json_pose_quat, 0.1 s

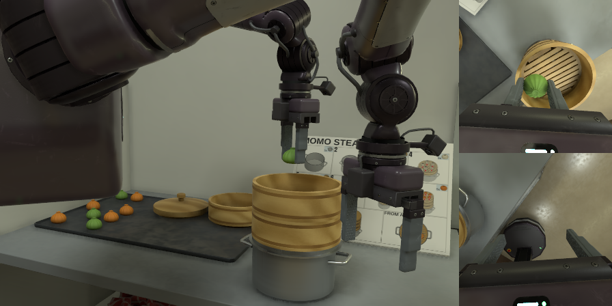R 473 -177 182, 0 0 -100, 0 -100 0, 110. L 516 129 264, -1 0 -100, 4 -100 0, 41. Base. Camera 61 -628 400, 37 92 -15, 93 -38 1
{"right": {"position": [0.473, -0.177, 0.182], "rotation": [0.000, -1.000, 0.000, 0.001], "gripper": 0.110}, "left": {"position": [0.516, 0.129, 0.264], "rotation": [0.002, 1.000, 0.018, -0.003], "gripper": 0.041}, "base": [0.000, 0.000, 0.000]}

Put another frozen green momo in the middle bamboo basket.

{"right": {"position": [0.473, -0.178, 0.182], "rotation": [0.000, -1.000, 0.000, 0.000]}, "left": {"position": [0.543, 0.096, 0.253], "rotation": [0.003, 1.000, 0.018, 0.000], "gripper": 0.031}}
